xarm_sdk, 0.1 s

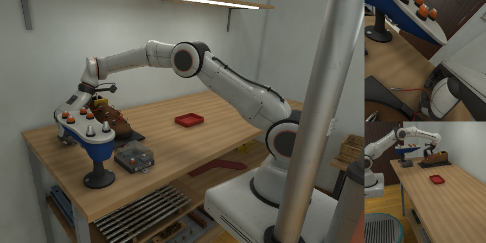R 660 412 -2, 2 -6 -100, -28 96 -7, 4, tips 24 48 154, 25 84 156, 9 62 105, -14 57 94, -30 55 84. Base. Camera -253 597 445, 75 -55 -37, -58 -82 4
arm.set_servo_cartesian([659.6, 412.4, -1.7, -176.1, 0.3, -163.4])
arm.set_gripper_position(24)
arm.move_thumb(24.5, 48.0, 154.3)
arm.move_index(25.4, 84.5, 155.9)
arm.move_middle(9.2, 62.0, 105.1)
arm.move_ring(-13.7, 57.3, 93.6)
arm.move_little(-30.5, 55.5, 84.5)
base.move(0.0, 0.0, 0.0)

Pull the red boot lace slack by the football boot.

arm.set_servo_cartesian([659.7, 412.0, -4.2, -176.0, 0.4, -163.5])
arm.set_gripper_position(1)
arm.move_thumb(24.5, 52.9, 154.3)
arm.move_index(25.4, 80.5, 156.8)
arm.move_middle(9.0, 61.6, 105.3)
arm.move_ring(-13.8, 57.4, 93.3)
arm.move_little(-30.0, 55.5, 84.3)
base.move(0.1, 0.0, 0.0)
